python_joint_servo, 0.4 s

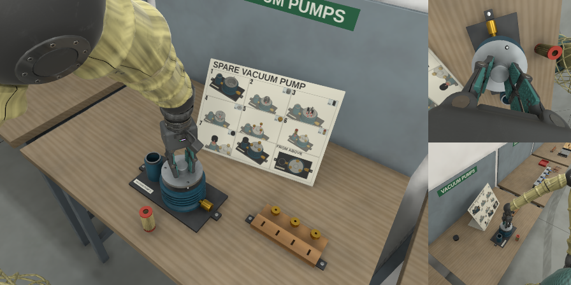R joints 149 34 9 118 -52 -45 -27, 637 -342 1019, -1 -1 -100, -86 51 0, 33. Torso joints 678. Base. Camera 237 -739 1653, 58 42 -70, 60 -80 2
arm.servo_j([2.594, 0.589, 0.164, 2.054, -0.916, -0.783, -0.463])
arm.gripper.move(0.033)
torso.move(0.678)
base.move(0.000, 0.000, 0.000)

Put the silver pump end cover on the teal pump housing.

arm.servo_j([2.579, 0.585, 0.161, 2.056, -0.925, -0.764, -0.456])
arm.gripper.move(0.024)
